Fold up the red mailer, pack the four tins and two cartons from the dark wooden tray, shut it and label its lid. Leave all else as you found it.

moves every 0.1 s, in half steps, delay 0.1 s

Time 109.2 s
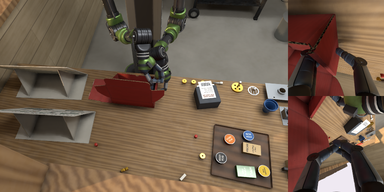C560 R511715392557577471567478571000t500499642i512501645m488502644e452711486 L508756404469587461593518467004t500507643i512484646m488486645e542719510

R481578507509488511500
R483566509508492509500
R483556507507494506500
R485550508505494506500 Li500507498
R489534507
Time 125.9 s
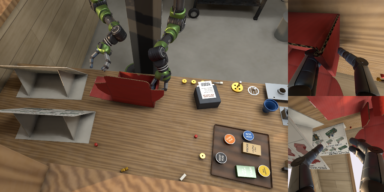C560 R422732434472540413596502471066t500458646i512541647m488541646e413710554 L508756404469587461593518467003t500511645i512490647m488491646e542719510

R502506515531466570500
R504510516533468571500
R504514516533468571500
R504518514535470571500
R506520514535472571500
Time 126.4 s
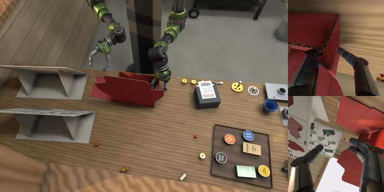C560 R422735437470547417582557503066t500458646i512541647m488541646e408707557 L508756404469587461593518467003t500511645i512490647m488491646e542719510

R506524514537472572500
R506526514537474572500
R504528514537474572500
R503530511534476569500
R502532509533478564500 Lt500479490m500518490
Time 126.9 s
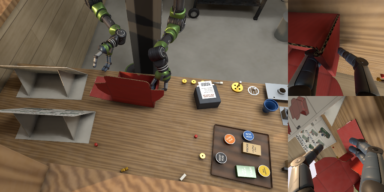C560 R423741440458550424536586536066t500458646i512541647m488541646e405706558 L508756404469587461593518467003t500511645i512490647m488491646e542719510

R498534506531482557500
R496532501527486550500
R490532497523490542500
R487530494519494533500
R489524497514496523500
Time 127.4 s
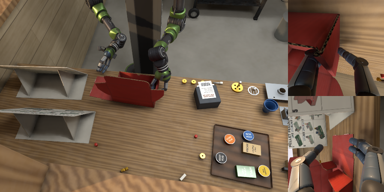C560 R421749440447546429498583556066t500458646i512541647m488541646e407707558 L508756404469587461593518467004t500511645i512490647m488491646e542719510

R494512498
hold
hold
R504500501500502500500 L501492498506500500500
R508500502 L499486496513500498500
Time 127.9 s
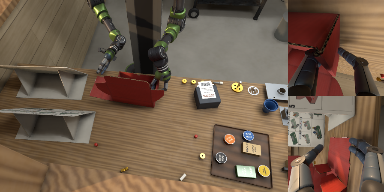C560 R420750440445546430493581558066t500458646i512541647m488541646e409707558 L508756404470587462593518467004t500511645i512490647m488491646e542719510

R512502502500504500500 L498484491518500497500
R514502502 L498484491520500496500
R514502502500504500500 L498484493520500496500
R514502502500504500500 L498482493518500495500
R514502502500504500500 L500482494518500497500
